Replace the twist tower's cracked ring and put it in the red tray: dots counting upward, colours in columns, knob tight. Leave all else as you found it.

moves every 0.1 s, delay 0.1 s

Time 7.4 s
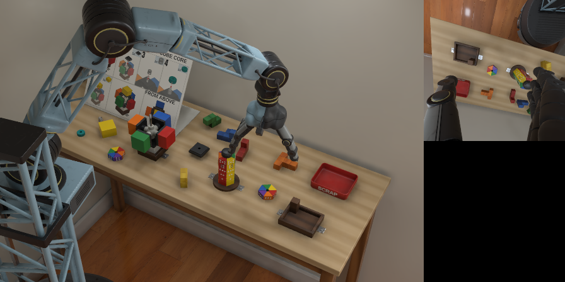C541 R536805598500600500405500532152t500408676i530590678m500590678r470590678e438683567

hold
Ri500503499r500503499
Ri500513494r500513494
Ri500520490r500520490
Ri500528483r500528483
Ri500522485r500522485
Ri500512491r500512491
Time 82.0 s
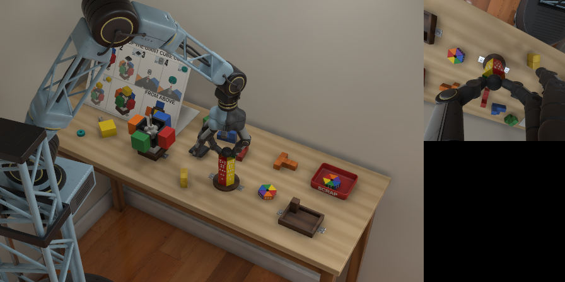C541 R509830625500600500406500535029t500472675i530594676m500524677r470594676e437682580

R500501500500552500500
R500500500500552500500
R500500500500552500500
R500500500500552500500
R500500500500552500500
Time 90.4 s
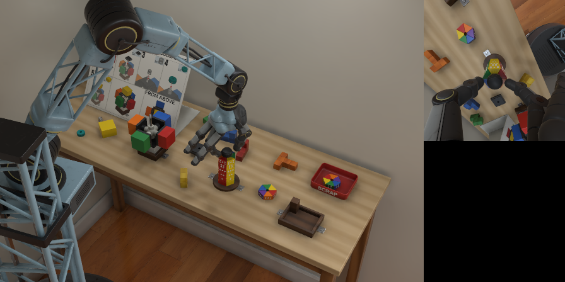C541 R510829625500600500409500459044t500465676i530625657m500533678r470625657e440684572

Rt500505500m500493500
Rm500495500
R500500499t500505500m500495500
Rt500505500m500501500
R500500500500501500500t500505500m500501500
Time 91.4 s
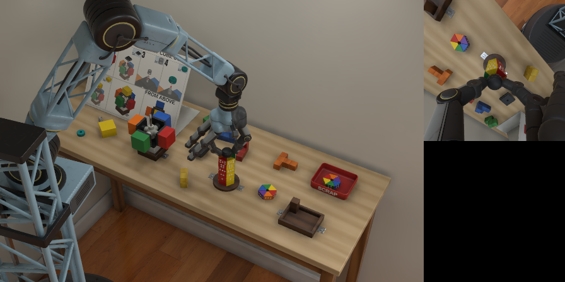C541 R510830625500600500400500500028t500474675i530619662m500526677r470618662e438683576

R500499500500552500500t500517494i500492506m500472489r500492506
R499499500500552500500i500492506r500492505
R499499500500552500500t500516495i500492505m500473490r500492505
R499499500500552500500i500492505r500492505
R500499500500551500500i500494504r500492505
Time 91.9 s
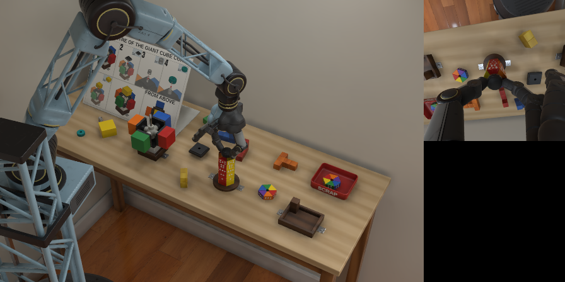C541 R509830625500600500439500579028t500474675i530606671m500526678r470606670e434681585

R500499500500551501500t500515495i500493504m500474491r500492505
R500499500500551501500t500514495i500495502m500475491r500493504
R500499500500552500500i500498501m500476491
R499499500499552500500t500513495i500497501r500498501
R500500500500552500500i500496502m500477492r500499500
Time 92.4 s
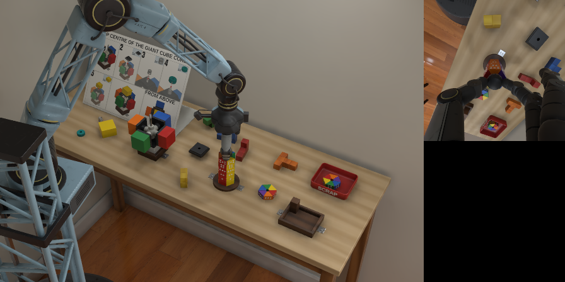C541 R509829625500600500524500597028t500474675i530601674m500526678r470597676e431681594

R500500500500551500500i500497501r500499500
R500499500500551500500i500497501m500478492r500499500
R500500500500551500500i500497501r500498501
R500500500500552500500
R500499500500552500500
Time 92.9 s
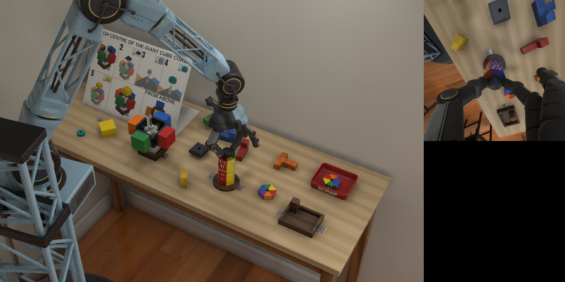C541 R509830625500600500591500542029t500474675i530595676m500526678r470595676e428681602

R500499500500552501500
R500500500500551500500
R500500500500551500500
R500499500500552500500
R500500500500552501500m500477491
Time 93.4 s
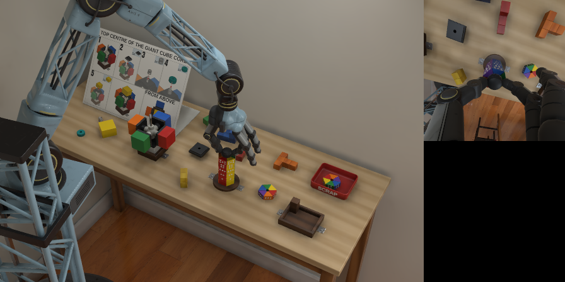C541 R509830625500600501589500455029t500474675i530595676m500526678r470595677e425682611

R500499500500551500500
R500499500499551500500e495504516
R500500500499552500500
R500500499500552500500
R500499500500551500500
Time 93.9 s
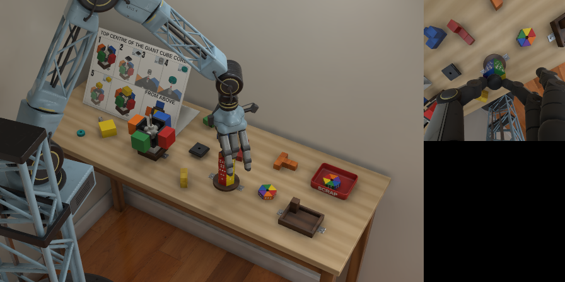C541 R510830625500600500528500404028t500473675i530595676m500525678r470595677e423684618

R500499500500551500500t500515495m500476491
R500500500500551500500t500516495m500475491
R500499500500552500500
R500499500500552500500
R500500500500552500500
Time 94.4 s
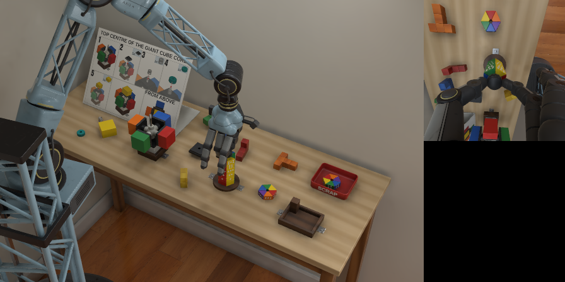C541 R510830625500600500435500424028t500474675i530595676m500526678r470595677e419689631

R500500499500551500500t500514495m500476491
R500500500500545501500
R500500500500535501500t500513496m500477492
R500499500500522500500m500478492
hold
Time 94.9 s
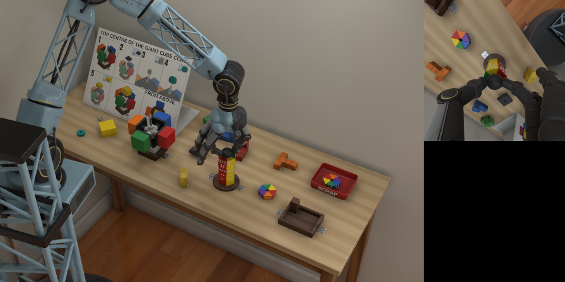C541 R510830625500600500401500483028t500474675i530595676m500526678r470595677e417694641

R500500500500502500500
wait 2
R500499500t500506498m500489497
Rt500501500m500499500
R500499500t500499500m500501500
R500499500
Rt500499500m500500499
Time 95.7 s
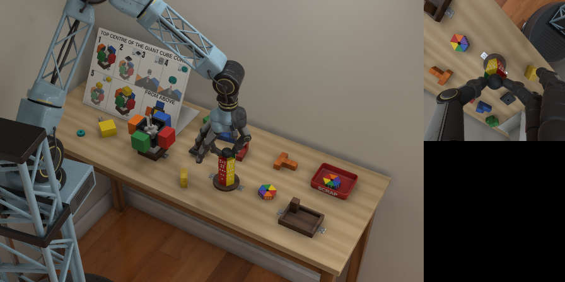C541 R510830625500600500401500485033t500472676i530595676m500528678r470595677e417694641

R500499500500499500500t500499500m500500499
R500499500500491500500t500495500i500502499m500504500r500502499
R500500500500481500500t500494500i500515492m500506500r500516491
R500500500500467500500i500520489m500504500r500517491
R500500500500456500500i500520488r500516490
R500499501500449500500i500515489r500515489
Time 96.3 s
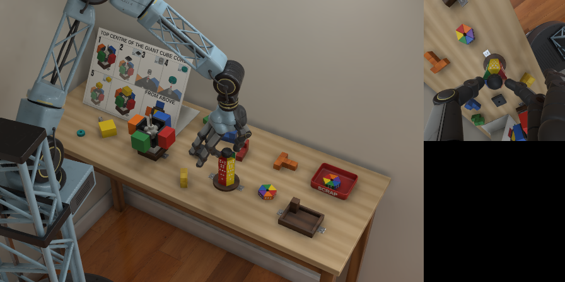C541 R510829625500600500416500446043t500466676i530613666m500533678r470611668e418691635

R500500500500448499500i500510492r500512490
R500500501500448499500i500507494r500510492
R499500500500449500500
R499499501500449500500
R500500500500449500500i500501499
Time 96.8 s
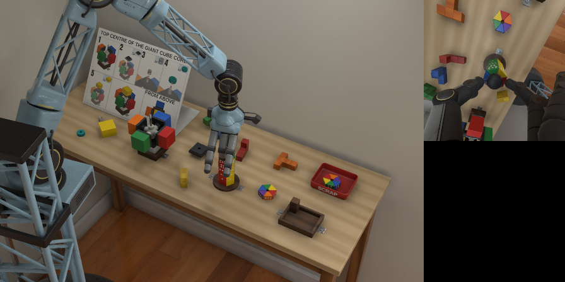C541 R510830625500600500491500400044t500466676i530624658m500533678r470624657e421686624

R500499500500449500500
R499500500500449500500
R499500500500449500500
R499500500500448500500
R499500500501448500500
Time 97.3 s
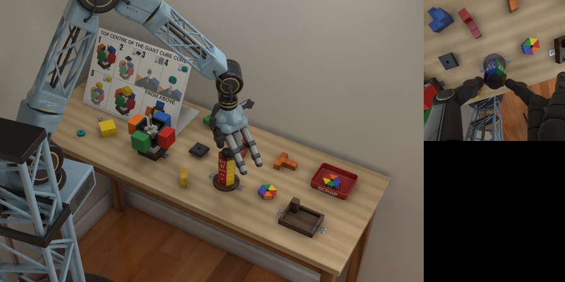C541 R509829625500600499572500431044t500466676i530624657m500533678r470624657e424683614

R499500500501449500500
R499499499500449500500
R499499499500449500500
R500500500500449500500
R500500499500449500500
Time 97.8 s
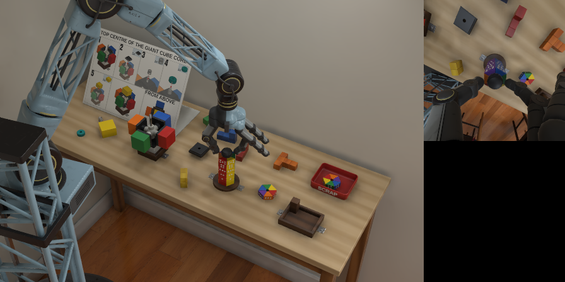C541 R509829625500600500599500514044t500466676i530624657m500533678r470624657e427681605

R500500499500449500500
R499500499500449500500
R500500499501448500500
R500500500500448500500
R500500499500449500500
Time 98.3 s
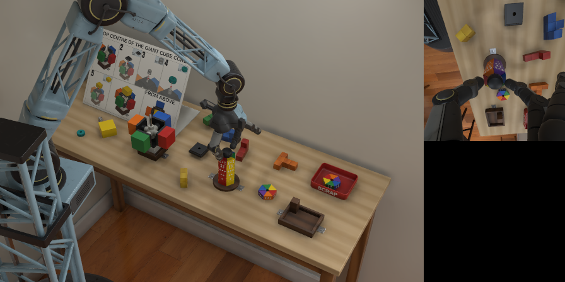C541 R509829625500600500550500587044t500466676i530624657m500533678r470624657e430681596

R500500500500449500500
R500499499500449500500
R501500499500449500500
R501500500500449500500
R501500500500448500500
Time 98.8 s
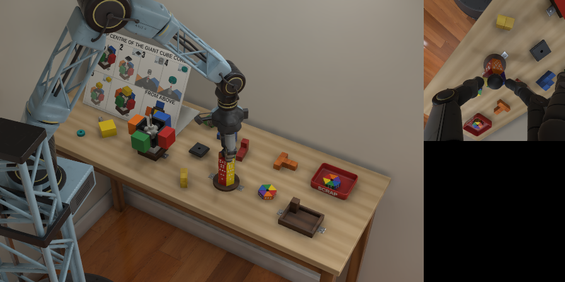C541 R509829625500600500464500593044t500466676i530625657m500533678r470624657e433681589

R501500500500448500500
R500500500500449500500e509503479
R500500500500449500500
R501500500500449500500
R500500501500449500500
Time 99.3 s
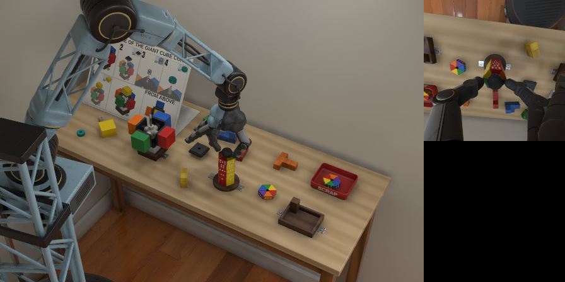C541 R510829625500600500404500529044t500466676i530625657m500533678r470624657e437682579

R501500501500449500500
R500500500500454500500
R500500500500465500500
R500500501501479500500
R500500501501491500500
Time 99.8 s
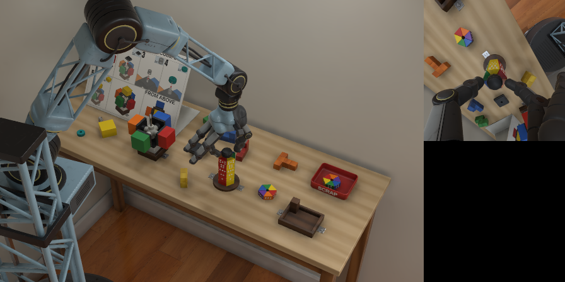C541 R510829625500600500408500461044t500466676i530625657m500533678r470624657e440684572

hold
R500500500500500500500
hold
Rt500502500m500499500
Rt500505500m500495500
R500501500m500492500
Rt500505500m500495500
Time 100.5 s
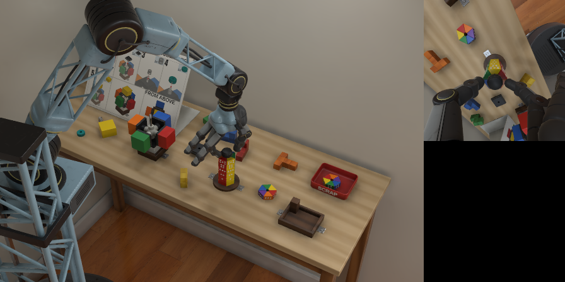C541 R510829625500600500409500459039t500468676i530625657m500530678r470624657e440684571

Rt500505500m500499500
Rt500502500m500499500
R500500500500501500500t500504499i500498502m500491498r500498502
R499500500500507500500t500509497i500493506m500483495r500493506
R499500500500515500500t500508497m500485495
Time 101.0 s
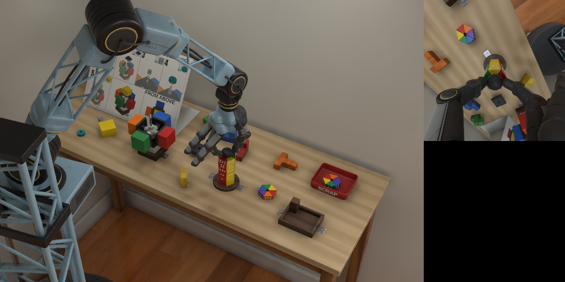C541 R510830625500600500407500462031t500472676i530623659m500527678r470623659e440684572

R500499500500530500500t500509497i500492506m500485495r500492506
R500499500500543500500t500510497i500492506m500483495r500492506
R500499500500550500500t500512496i500492506m500481494r500492506
R500499500500551501500t500514495i500492505m500478492r500492505
R500499500500551501500t500515495i500492505m500475491r500492505
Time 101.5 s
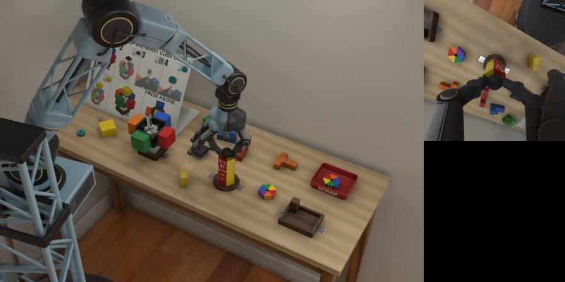C541 R510830624500600500405500531029t500473675i530610668m500526678r470610668e437682579

R500499501500552500500t500517494i500492505m500473489r500492505
R500499501499552500500i500492505r500492505
R500499501499551500500i500493504m500473490
R500500500500551500500t500516495
R500499500500551500500
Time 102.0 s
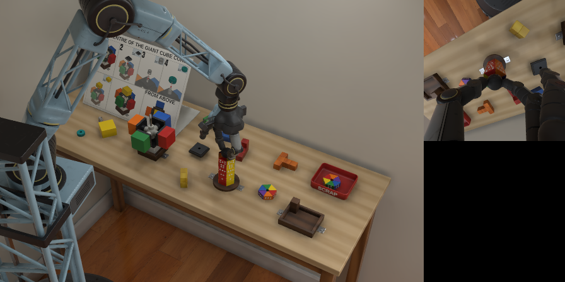C541 R509830625500600500465500594029t500474675i530599675m500526678r470600675e433681588

R501499500500552500500
R501500500500552500500t500515495i500498501m500474490
R500499500500551500500
R501499500500551500500t500515495m500475491
R501500500500551500500
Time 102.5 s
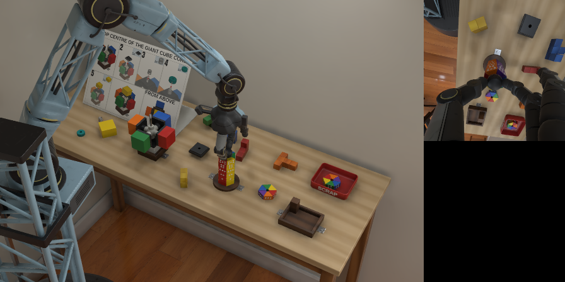C541 R509830625500600500551500586029t500473675i530598676m500526678r470600675e430681596

R500499500500552500500t500514495m500476491
R501499499500551500500
R501500499500551500500
R500500499500551500500
R500500499500552500500
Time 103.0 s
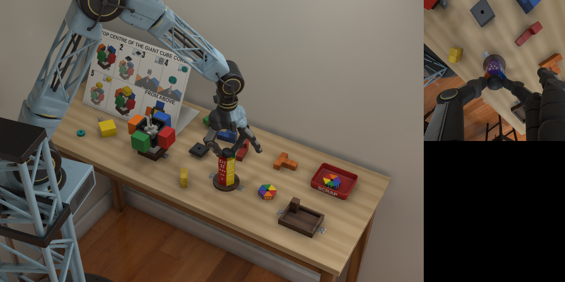C541 R509830625500600501599500514029t500473675i530597676m500526678r470600675e427681605

R500500499499551500500
R500500499499551500500
R500500499500551500500
R500499499500552500500
R500499499500551500500
